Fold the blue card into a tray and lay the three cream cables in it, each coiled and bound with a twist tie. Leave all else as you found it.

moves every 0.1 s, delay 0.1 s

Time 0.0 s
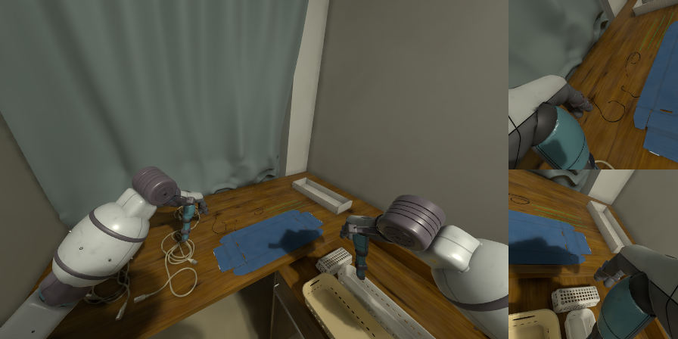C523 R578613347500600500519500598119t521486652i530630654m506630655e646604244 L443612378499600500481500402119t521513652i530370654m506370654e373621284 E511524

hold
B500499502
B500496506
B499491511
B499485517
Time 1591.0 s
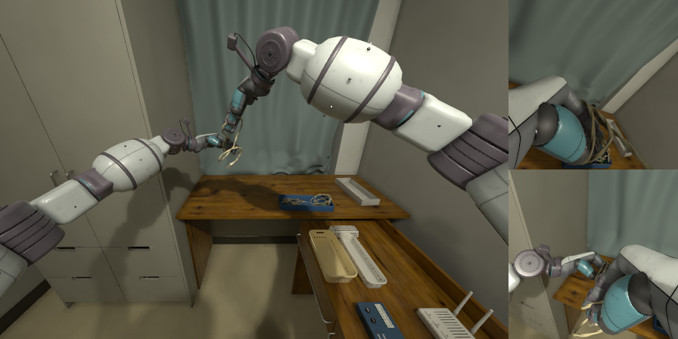C522 R478523391450586493485500599000t521556651i531566656m506562654e602524322 L477552439594533491490500400000t522448653i530435656m506444651e378564315 E500523

R483547488492486528500e518578498 L513461508499500491500
R485549497491488529500e512581495 L510456501499500491500
R489552506491492530500e507584492 L507454492498500491500
R494553519490496530500e498585489 L504451480499500491500
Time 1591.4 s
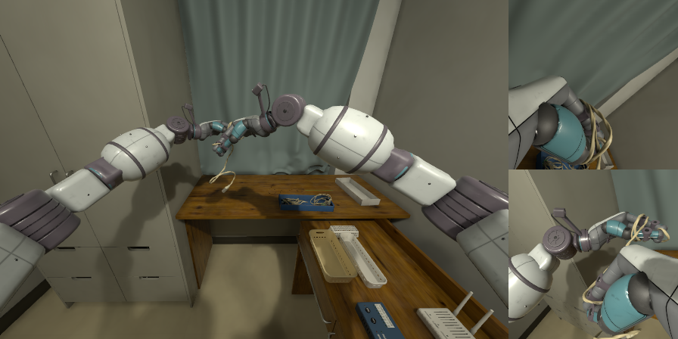C522 R471541388424560475469500595000t521557651i531566656m506562654e610553321 L482534441597521491491500400000t522448653i530435656m506444651e385560319 E500523

R499553530490498529500e488585488 L501455470499500491500
R502549542491500526500e476577490 L496456461499500491500
R504545550492502522500e466566494 L494463455499500493500
R505538555494503518500e459551498 L492469450499500494500
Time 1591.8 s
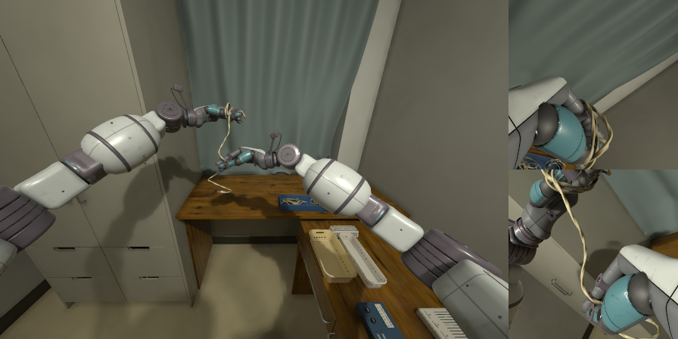C522 R470558399410529468466500594000t521557651i531566656m506562654e605585318 L483517431599510491491500400000t522448653i530435656m506444651e377555314 E500523

R505532554495503514500e458536502 L493474451500501496500
R504520535497503508500 L496484468500501498500
R502509513 L499495488
hold
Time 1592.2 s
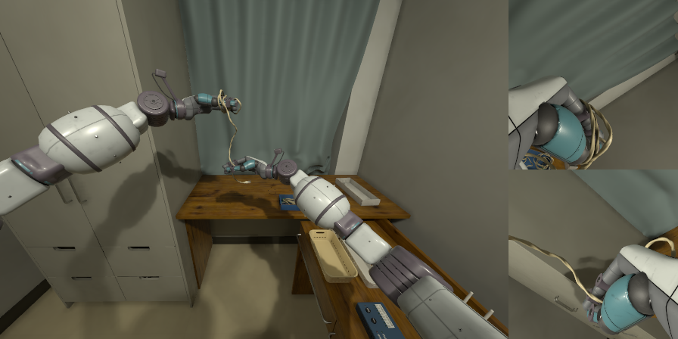C522 R472570419405509469469500595000t521557651i531566656m506562654e591600318 L480506412600504492492500400000t522448653i530435656m506444651e365551304 E500523

hold
L501501501500501500500
hold
R498501500
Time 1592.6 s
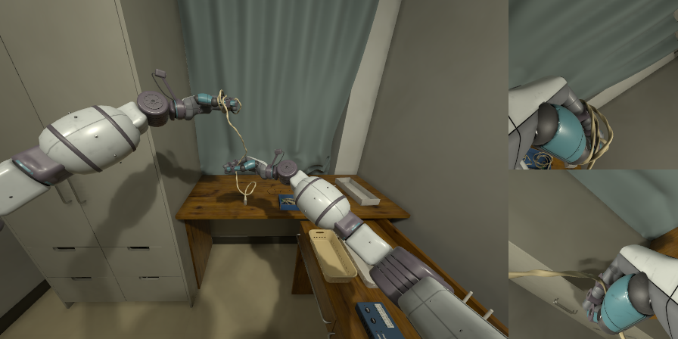C522 R472570419405509470470500595000t521557651i531566656m506562654e590600318 L481506412600504491491500400000t522448653i530435656m506444651e364551304 E500523

hold
hold
hold
hold
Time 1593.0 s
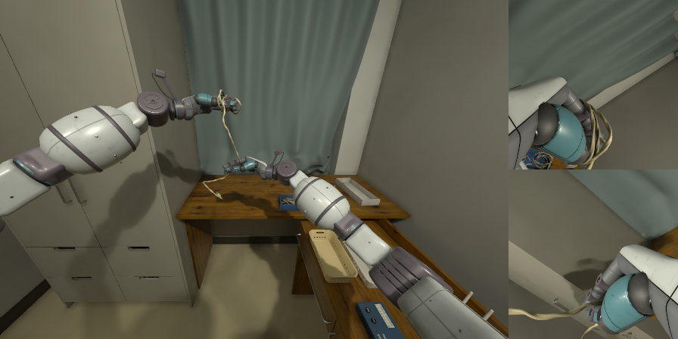C522 R472570419405509470470500595000t521557651i531566656m506562654e590600318 L480506412600504491491500400000t522448653i530435656m506444651e365551305 E500523

hold
hold
hold
hold
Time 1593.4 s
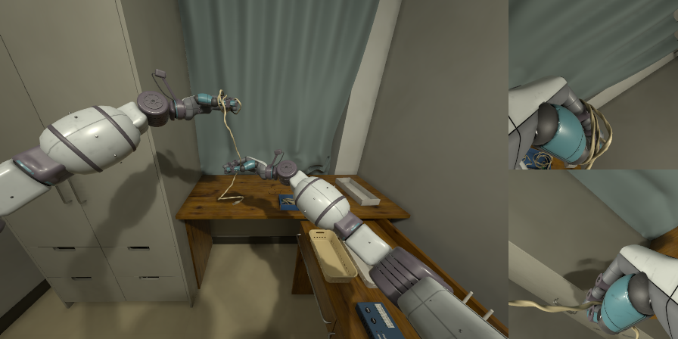C522 R472570419405509470470500595000t521557651i531566656m506562654e590600318 L480506412600504491491500400000t522448653i530435656m506444651e365551305 E500523

hold
hold
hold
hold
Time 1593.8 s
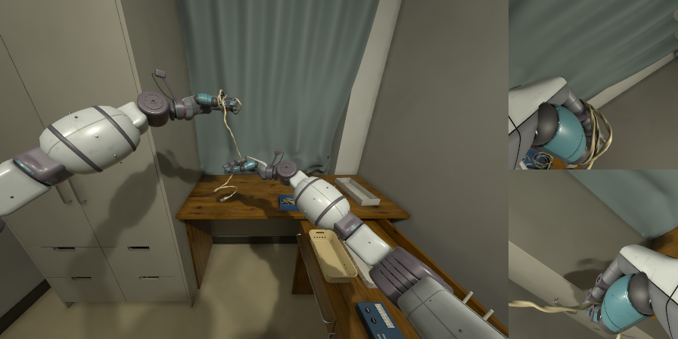C522 R472570419405509470470500595000t521557651i531566656m506562654e590600318 L481506412600504491491500400000t522448653i530435656m506444651e365551305 E500523

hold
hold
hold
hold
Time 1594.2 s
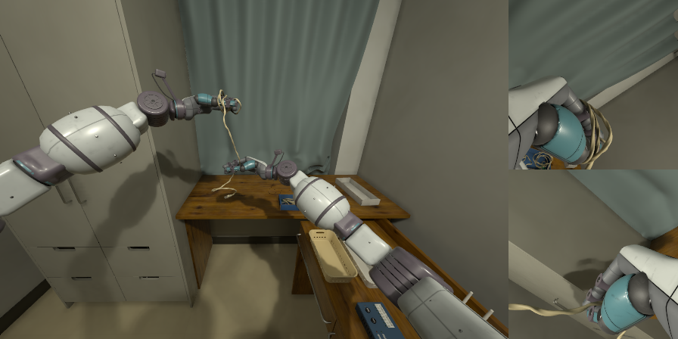C522 R472570419405509470470500595000t521557651i531566656m506562654e590600318 L480506412600504491491500400000t522448653i530435656m506444651e365551305 E500523

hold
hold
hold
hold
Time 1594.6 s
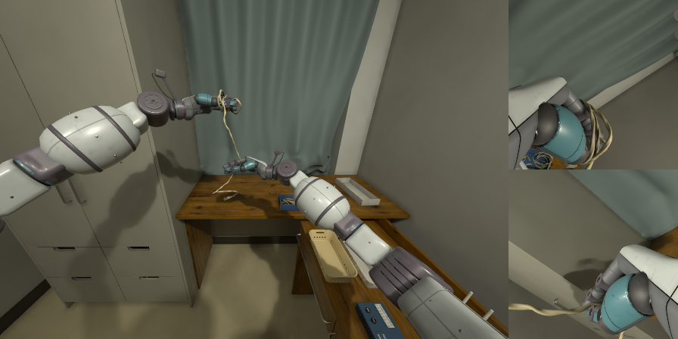C522 R472570419405509470470500595000t521557651i531566656m506562654e590600318 L480506412600504491491500400000t522448653i530435656m506444651e365551305 E500523

R498496512500504500500 L501503480
R496492524500508499500 L503507460
R495486528501510497500 L502510450500500501500
R495481529502510494500 L501514452500500502500e473492469
